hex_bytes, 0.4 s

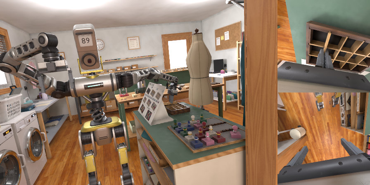R -376 61 726, 0 100 0, 97 0 23, 110. L 263 390 1500, -23 97 -6, 24 0 -97, 3. Base. Camera 447, -2 17 98, 99 12 0

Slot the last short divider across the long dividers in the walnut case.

8008008008008008000008037FD87A80B8C9803FFB800800800
